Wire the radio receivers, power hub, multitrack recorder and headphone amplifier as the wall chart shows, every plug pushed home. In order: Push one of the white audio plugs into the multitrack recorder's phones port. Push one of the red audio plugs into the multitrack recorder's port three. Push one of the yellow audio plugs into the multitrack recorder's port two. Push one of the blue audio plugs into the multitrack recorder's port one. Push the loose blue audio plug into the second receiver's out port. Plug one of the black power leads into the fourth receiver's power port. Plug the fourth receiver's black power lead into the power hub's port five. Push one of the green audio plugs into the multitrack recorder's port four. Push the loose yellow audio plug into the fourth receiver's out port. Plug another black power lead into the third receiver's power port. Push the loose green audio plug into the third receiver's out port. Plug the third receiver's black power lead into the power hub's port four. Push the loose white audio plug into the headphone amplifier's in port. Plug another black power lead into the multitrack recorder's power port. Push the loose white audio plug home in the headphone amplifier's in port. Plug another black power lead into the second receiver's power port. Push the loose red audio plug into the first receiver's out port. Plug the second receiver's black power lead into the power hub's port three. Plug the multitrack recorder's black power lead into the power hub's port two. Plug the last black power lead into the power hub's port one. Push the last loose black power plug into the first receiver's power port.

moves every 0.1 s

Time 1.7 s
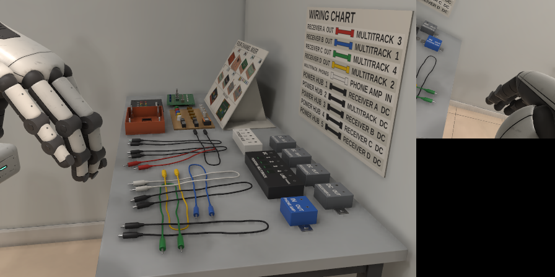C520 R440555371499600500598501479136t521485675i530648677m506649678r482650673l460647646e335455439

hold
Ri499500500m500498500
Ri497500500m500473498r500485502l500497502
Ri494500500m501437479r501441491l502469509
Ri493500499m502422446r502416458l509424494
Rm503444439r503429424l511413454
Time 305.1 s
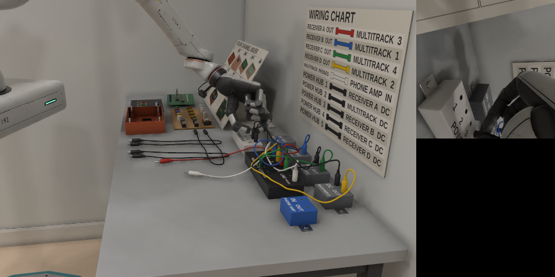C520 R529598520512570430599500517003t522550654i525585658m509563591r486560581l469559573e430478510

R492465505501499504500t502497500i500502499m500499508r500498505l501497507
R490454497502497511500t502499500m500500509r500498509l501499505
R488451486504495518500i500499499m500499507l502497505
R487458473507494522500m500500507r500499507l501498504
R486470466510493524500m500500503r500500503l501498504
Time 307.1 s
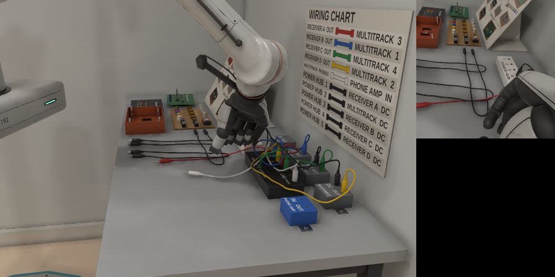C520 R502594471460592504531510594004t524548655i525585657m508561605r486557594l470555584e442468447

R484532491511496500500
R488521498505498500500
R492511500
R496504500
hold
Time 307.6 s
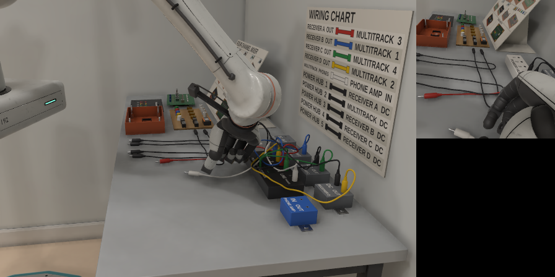C520 R497604470459590512528500596004t524548655i525585657m508561605r486557594l470555584e445476443

hold
hold
R496500500
R493501502i501500500
R487504504
R483506505
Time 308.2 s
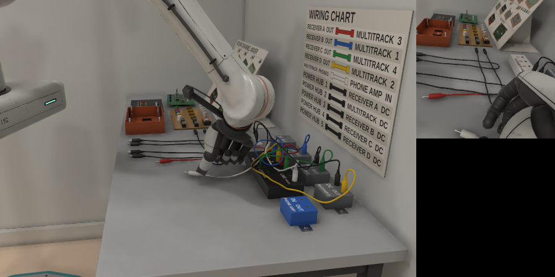C520 R493606471459590512528500596004t524548655i526585657m508561605r486557594l470555584e444475443

R484510505500500499500
R487513504i499500500
R492511502
R496507501
hold
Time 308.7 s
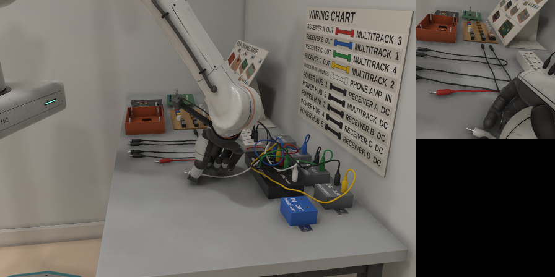C520 R488611473460591512528500596004t524548655i526585657m508561605r486557594l470555584e444475444

R499500499
Rt500503500i500497500
Rt500505500i500495500
R499499500i500494500
Rt500504500i500494499
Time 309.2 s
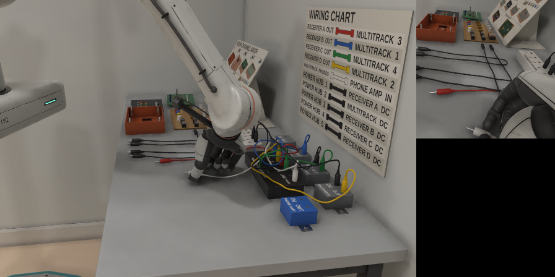C520 R488611473460591512528500596000t524552655i526581657m508561605r486557594l470555584e445475444

Rt500503500i501494499
Rt500499500i500498499
Rt501501498i501497498m500501498r500500498l501500499
Rm500500495r500500496l501501496
Rt500503499i500497499r500500496
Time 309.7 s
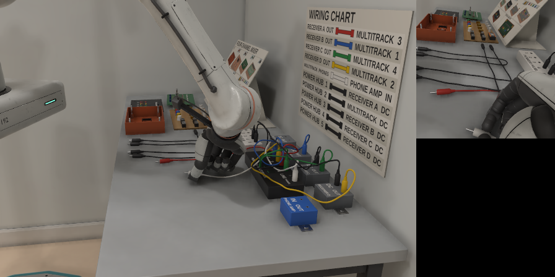C520 R488611473460591512528500596000t525552654i526579656m509562602r486557591l470556582e444475444

R499497500m500500495r500500496l501501496
R499495500i500498500m500500496r500500496l500501497
R499491500r500501496
R499488500m500501498
R499491499
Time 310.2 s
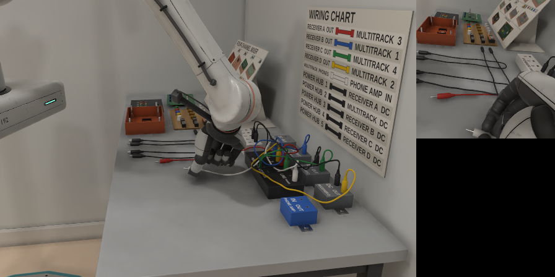C520 R488607473460591512528500596000t524553655i526579657m509562597r486558586l470557578e443472444

hold
R499499500
hold
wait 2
R499495499t501504498i501496498m500500499r499501499l500500499
R500489498500500501500t501505497m500500496r499501497l500501497
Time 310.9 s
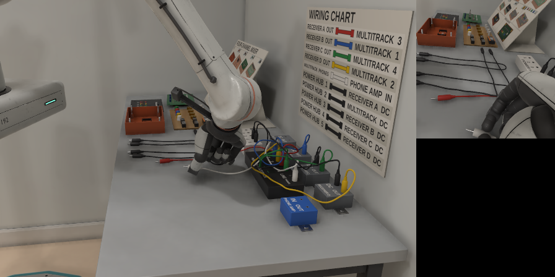C520 R488606473460591512528500596000t524553655i526579657m509563596r486559586l469557577e443472444

R502479493495502503500t501506497i501495497r500501496
R504473487488503506500i501494497m500500496r500501496l501501497
R507470478480505508500m500501497r500501497l500501497
R510472470473508509500t501508497i501493497m500501497r500501497
R513475467469511507500t501509496i501492496r499502498
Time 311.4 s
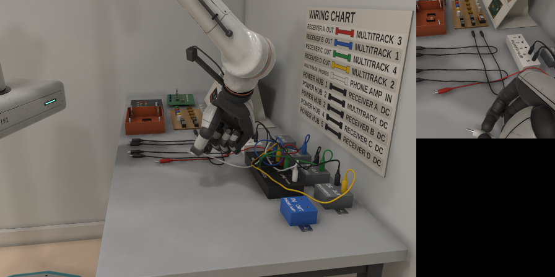C520 R491592460448585488536535587000t524553655i526579657m509564590r486560580l469559573e439462447

R515479468467512504500t501510495i501491495
R517483470467512499500t502511495i502490495
R518485473467512494500t502512494i502489494
R518487475469511489500
R519489476472510486500
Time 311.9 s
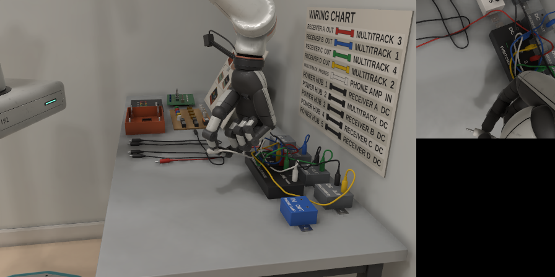C520 R501584443446572456557570543000t524553655i526579657m509564589r485561580l469559572e435455455

R518491477475509484500
R519492478477508482500i503488493
R519492480480506481500
R519493481483505480500
R519496482486504479500
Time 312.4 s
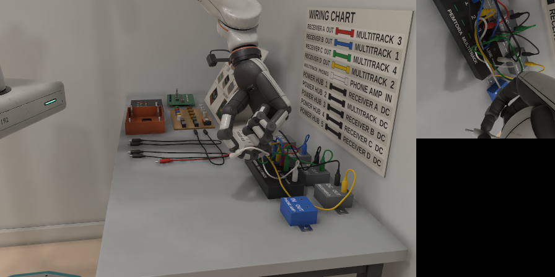C520 R512580430461568438583555508000t525553655i528579657m509564589r485561580l469559572e431451460

R520497483488503479500
R522500485490502480500
R525502487491501479500
R528506490494500479500
R532509492496499479500
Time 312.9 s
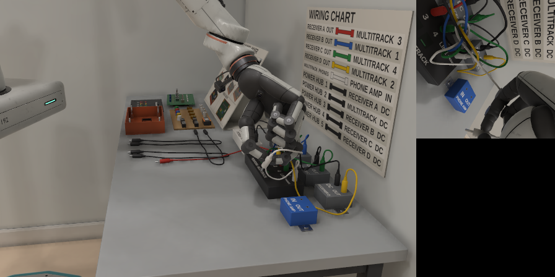C520 R528581423483569430598521497000t525553655i528579657m509564589r485561580l469559572e432452462

R534514494498499480500
R533518496499498482500
R528520499500498488500
R522520502
R514514503
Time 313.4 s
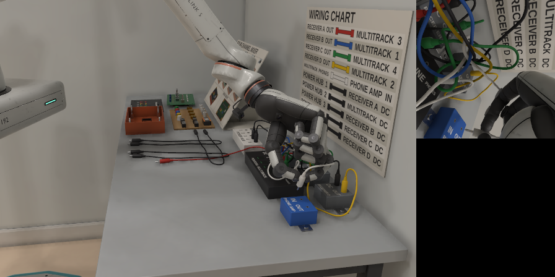C520 R544592422498570429600501498000t525553655i528579657m509564589r485561580l469559572e441465461

R506508502500499498500
R502503500
hold
hold
hold
hold
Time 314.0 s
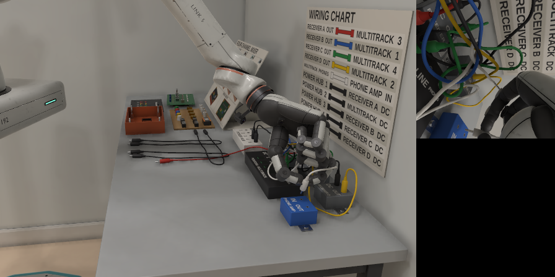C520 R545593423500570429600500499000t525553655i528579657m509564589r485561580l469559572e442467462

R500504499t501514493i501485492
R502509498t501515493i501485491
R502509497
R501506497t502516492i503484491
R498502498
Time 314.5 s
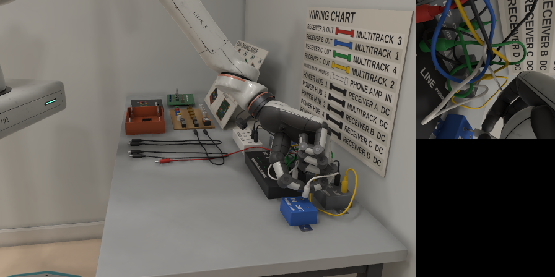C520 R546597422500570429600500499000t524553655i526578658m509564589r485561580l469559572e444470461

R496500499500501500500
R498501499
R501501499t502514493i503486492
R499501499500500500500t502515492i503485491
R497501500
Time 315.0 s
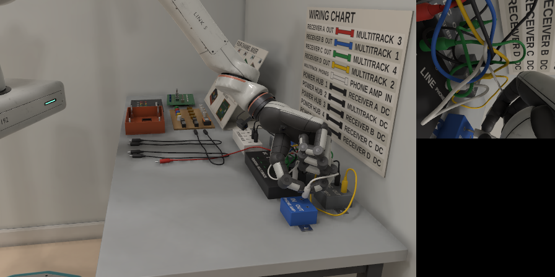C520 R546597422500570429600500499000t524553655i526578658m509564589r485561580l469559572e444470461

hold
R499502501
R500502503
R499502505
R497501506
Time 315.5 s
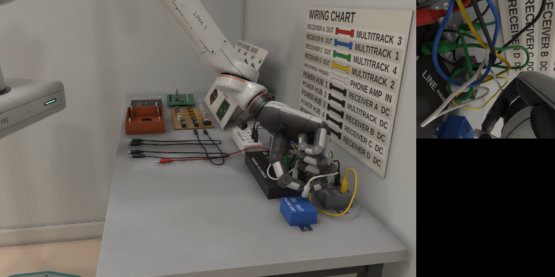C520 R546597423500570429600499499000t523553655i526579658m509564589r485561580l469559572e444470462

R496501506
R495502507
R496500507
R497501505
R497502502
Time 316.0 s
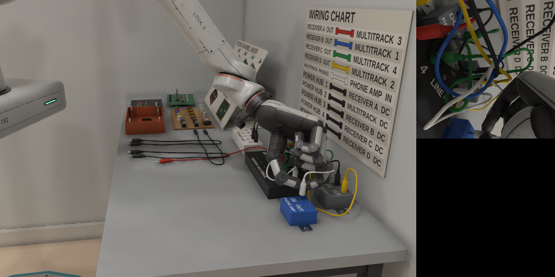C520 R545597426500570429600499499000t523553655i526579658m509564589r485561580l469559572e444470464

hold
hold
hold
hold
hold
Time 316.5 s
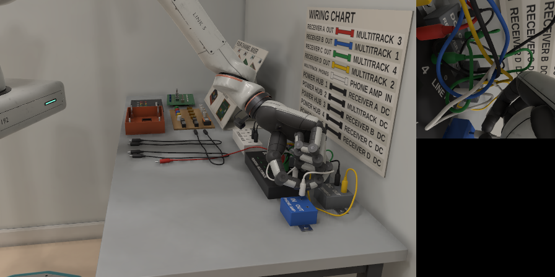C520 R545597426500570429600499499000t523554655i526579658m509564589r485561580l469559572e444470464

hold
R497502501t504519490i504481488
R496504502t505528484i506473481m500500501
R496507502t506530482i507471479
R495510502m500501500
R494511501t506530481i507469478
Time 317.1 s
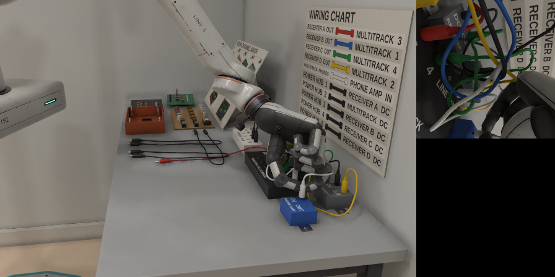C520 R545599426500570429600499499000t522554655i526579658m509564590r485561580l469559572e444471464

R493511500
R494512500
R495512501
R495508501
R494508501
hold
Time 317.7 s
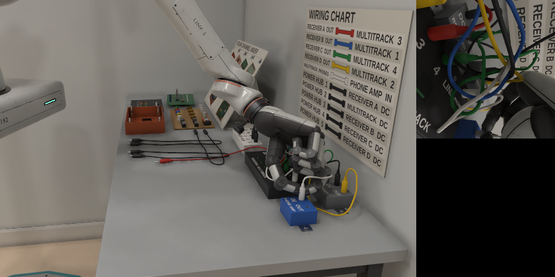C520 R545600427500570429600498499000t521555655i526579659m509564589r485561580l469559572e445472464

R495507500
R496503500
R497498500
R498496500
R499494500
R499493500
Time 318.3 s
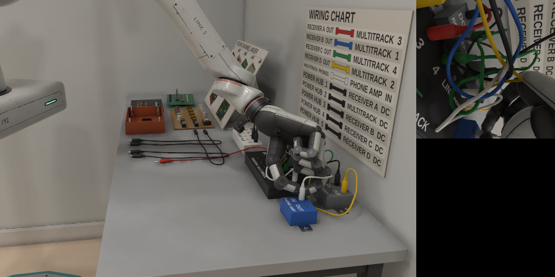C520 R545600426500570429600499499000t522555655i526579659m509564589r485561580l469559572e444472464

R499494501
Rt506531480i507468476
hold
hold
R498503501
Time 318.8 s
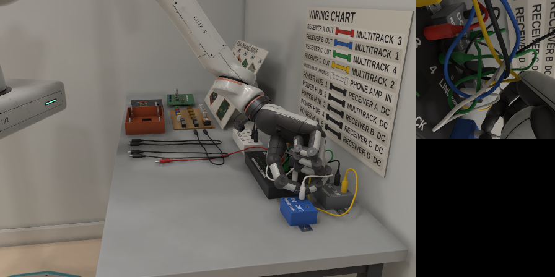C520 R545599426499570429600499499000t523555656i526579659m509564589r485561580l469559572e444471464

R497509501
R496509501
Ri507468477
R497505500t506522486i505476483m500499503r500499502l501499502
R498503500t504506495i502492493m500496507r501497509l502497508
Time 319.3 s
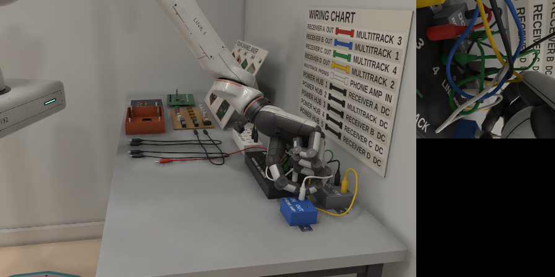C520 R545600426500570429600499499000t522555655i526579659m509564590r485561580l469559573e445472464

R499502500t503495499i500504497m500499510r500498507l501498506
R498501500t502493500i499506498m500499508r500498510l501498509
R497496500t502493501i499507500m500500506r500499507
R497488499t500496500i499505500m500500507r500498505l501499504
R494476499t500499500m500501508r500500502l500500502
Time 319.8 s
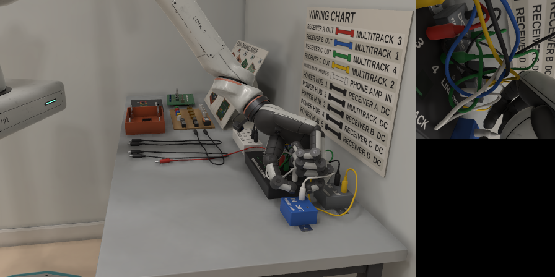C520 R544599426500570429600499499005t525547655i525586656m509561602r486557593l470555584e444471464

R490465498500500501500t500501500m500501508
R487453499501498504500m500501504
R484447502502496508500i500499500m500500499
R477452514504495511500
R467470526506493515500i500498500m500500497
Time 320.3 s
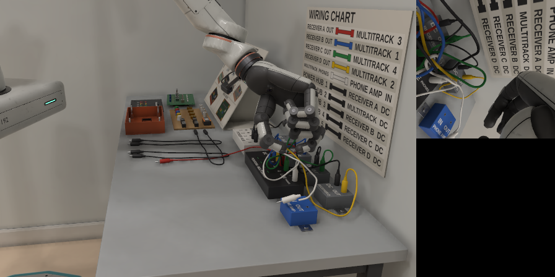C520 R536576429497572431599509505005t525548655i525587656m509562607r486557594l469556585e431451463

R463484534507491517500
R462492536508491518500
R464498533509491518500i500499500
R467499530510491518500
R470499527510491517500
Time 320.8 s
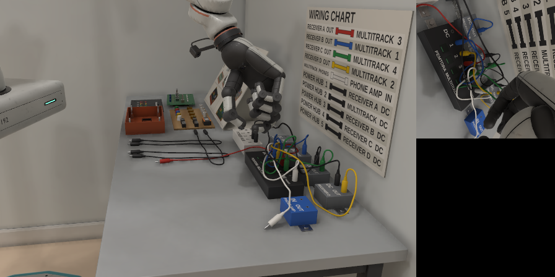C520 R517572447486578439589536526004t525549655i525585656m509562605r486557594l469556585e419440465

R472499525511490515500
R472499524512490515500
R472499524513490515500
R471499526515489515500
R470499527517488515500
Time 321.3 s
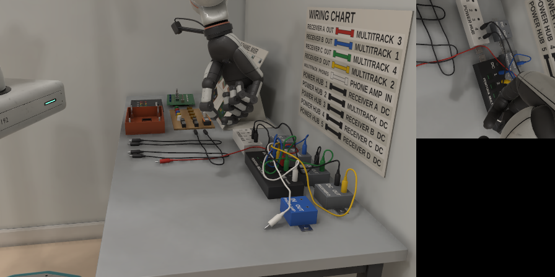C520 R501572462476584451569550552004t525549655i525585656m509562605r486557594l469556585e415437464

R467499529519486516500
R466499530520485515500
R464500532522485514500
R462503534523485513500
R461510534524486511500
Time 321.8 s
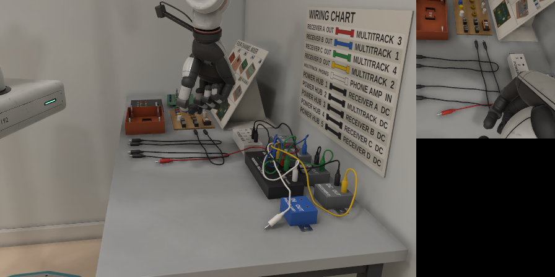C520 R482573481466590474536538585004t525549655i525585656m509562605r486557594l469556585e416437462

R461519533524486509500
R464531530523487507500
R468540527521488506500
R471543521519490504500
R474543516516493502500
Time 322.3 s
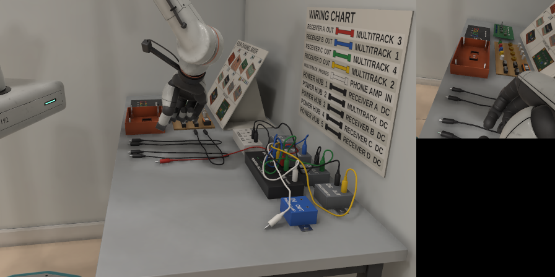C520 R464590498459591499510505599004t525549655i525585656m509562605r486557594l469556585e429449462

R478536510512496501500
R482528505508497500500
R487518501
R493509500
R497503500
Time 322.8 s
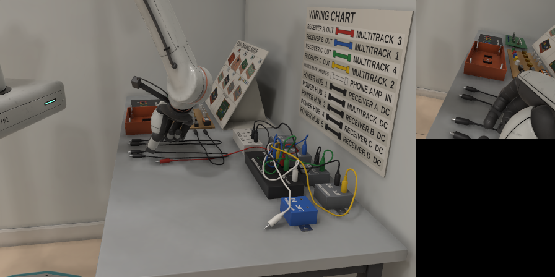C520 R456604502458590508505493600004t525549655i525585656m509562605r486557594l469556585e437459461

hold
hold
hold
R496500499501500500500
R492502499501499500500
R486505499502498499500
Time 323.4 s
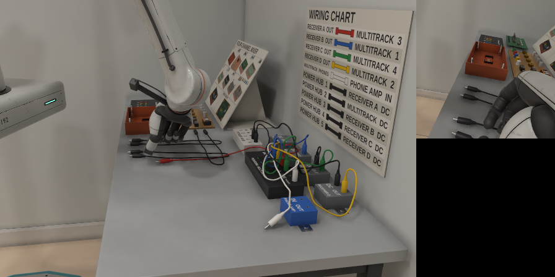C520 R454604502458590509504492600004t525549655i525585656m509562605r486557594l469556585e437459461

R482507500503498499500
R484510500503498500500
R487513499
R492511499501499500500
R496507500
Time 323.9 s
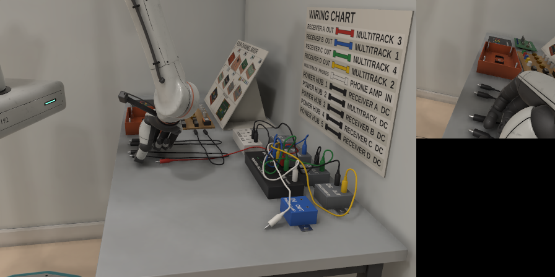C520 R447610502458590511501488599004t525549655i525585656m509562605r486557594l469556585e440462461

R499503500
hold
Rt499502500i500498500
Rt499504500i500495500
hold
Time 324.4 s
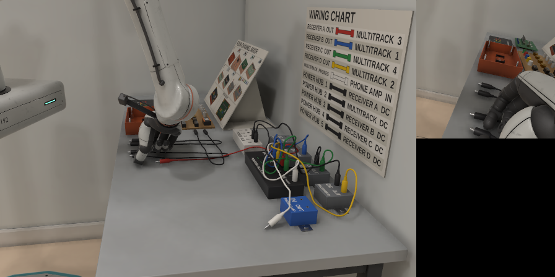C520 R447611502458590511501488599001t525551654i525583657m509562605r486557594l469556585e440463461

Rt499503500i500495500
Rt500502501i501495500
Rt500498501i500499500
Rt500500499i500498498m500500499r500500499l501500499
Rt500501498i500497497m500499495r500500496l501501496
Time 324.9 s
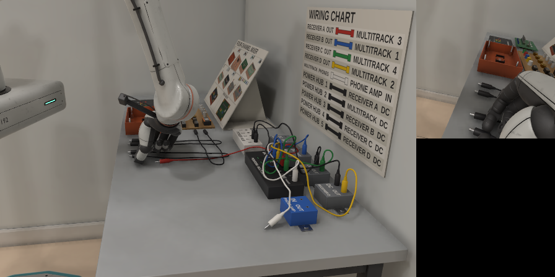C520 R447611502458590511501488599000t525552654i526580657m509562605r486557594l469556585e440463461

Rt500502499i501497498
R499497499t500503499m500500495r500500496l501501496
R499494499t500502500i500498500m500500495r500500496l501501497
R499490499i500499500r500500496l500500497
R499488500m500501497r500501497l500500497
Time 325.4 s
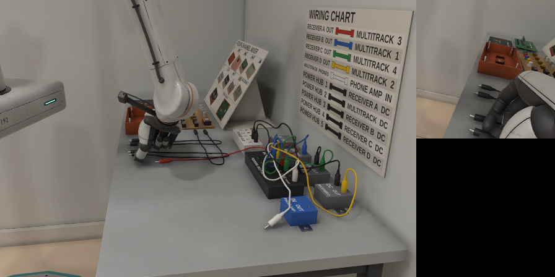C520 R447610502458590511501488599000t525552654i526579656m509562598r486557588l470557579e439461461

R499492500l500500499
hold
R499499499
hold
R499498500t500503499i500498499m500500501
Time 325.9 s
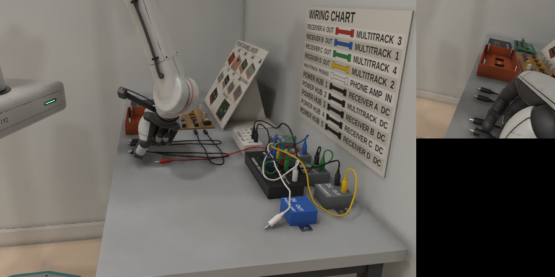C520 R447607502458590511501488599000t525552654i526579656m509563596r486558586l470557578e438460461

R499494500t500505498i500496498m500500498r500501498l500501498
R500489500500500499500m500500496r500501497l500501497
R505481504496500495500t501505498r500501496
R512474509491500490500i501495498m500501496r499501496l500501497
R518472516485498482500t501507497i501494497
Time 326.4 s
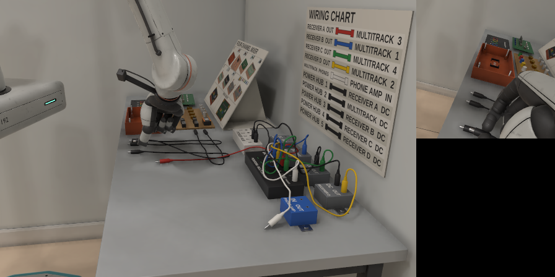C520 R451599504468595502500498600000t525553654i526579656m510563591r486559581l469559574e431451464

R523476519481496475500t501508497i501493497m500501498r499502498
R524479520480494472500t501509496i501492496
R522483518480493474500t502510495i502491495l501500499
R519486515482493478500t502511495i502490495m500500499r500501499
R517488513484493483500
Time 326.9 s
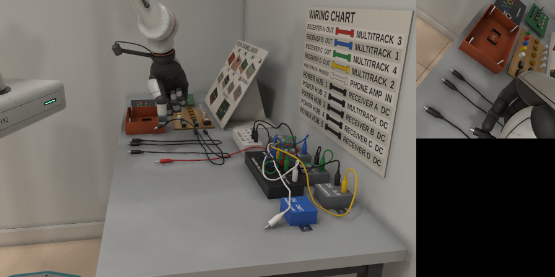C520 R466590512512593466496535594000t525553654i526579657m510564589r485561580l469559572e409435477

R515490510485494488500
R514492510486496492500t501511494
R515493509486500497500
R518492509484503501500
R522492509481506503500
